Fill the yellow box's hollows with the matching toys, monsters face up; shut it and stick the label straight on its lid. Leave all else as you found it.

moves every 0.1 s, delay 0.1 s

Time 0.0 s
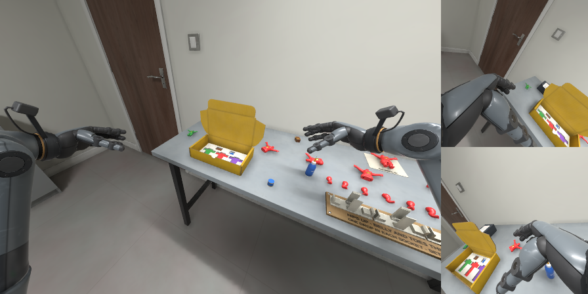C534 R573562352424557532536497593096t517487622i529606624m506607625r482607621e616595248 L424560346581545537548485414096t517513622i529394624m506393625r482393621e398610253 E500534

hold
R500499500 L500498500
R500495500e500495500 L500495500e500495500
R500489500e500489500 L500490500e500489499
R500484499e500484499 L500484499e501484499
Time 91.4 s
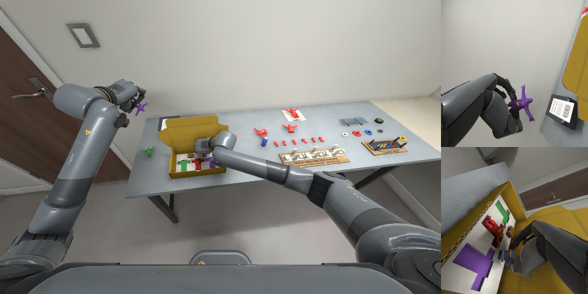C550 R480650368500586551400497506008t517529623i525562625m506545564r487542557e574597291 L420581373477582552460541418009t517472608i525438609m506455564r486457556e397602260 E500550

hold
hold
hold
R500501501 Lt501496499i499506498
R499503503
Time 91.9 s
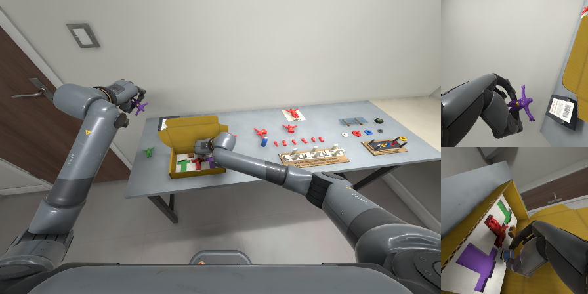C550 R480651368501586550400497506008t517529623i525562625m506545564r487542557e574597291 L419581373477582552460541418009t517472608i525438609m506455564r486457556e397602260 E500550

R497503504
R497502504
R498503504 Lt502497498i500503498
R499503503501500500500 Lt502498499i500502499m500501502r500501502
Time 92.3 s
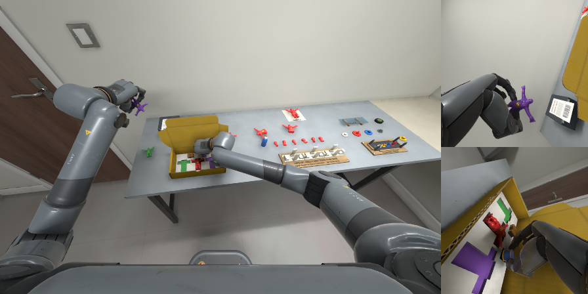C550 R479652370500586550400497506008t517529623i525562625m506545564r487542557e572597292 L420581373477582552460541418009t517473608i525439609m506455564r486457556e397602260 E500550

R500502500504500502500 Lm500501503r500501503
R501502498506500504500 Lt501498499m500501504r500501503
R502501497508500505500 Lr500501502
R502501497508500505500t504510498r500501500
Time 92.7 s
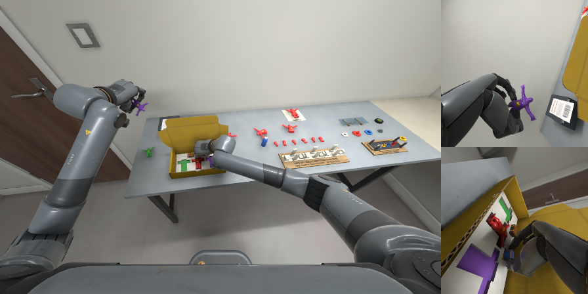C550 R479653370497583556400493506008t517529623i525562625m506545564r487542557e572599290 L420581373477582552460541418009t518473608i525438609m506456567r487458559e397602260 E500550

R502502497508500505500
R501502497508500505500
R501501498
hold
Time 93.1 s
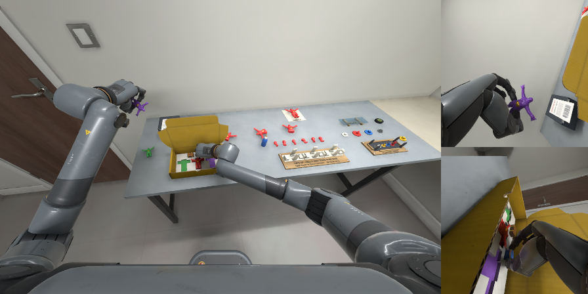C550 R479653369492576565401486504008t518529624i525562625m506545564r486543557e574605283 L419581373477582552460541418009t518473608i525438609m506456568r487459560e397602260 E500550

hold
hold
Rt501510498
hold
hold
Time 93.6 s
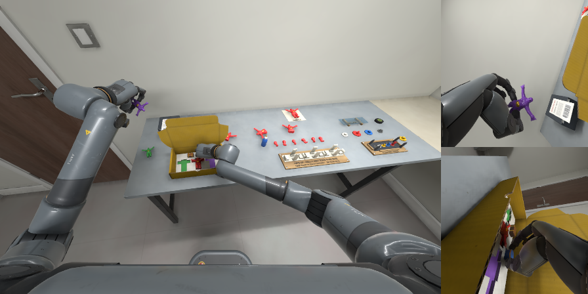C550 R479653369492576565401485504008t518529624i525562625m506545564r486543557e574606282 L420581373477582552460541418009t518473608i525438609m506456568r487459560e397602260 E500550

Rt501505499i500495499
Rt501500500i500499500
Rt501499500i500501500
Rt500498500i500501500
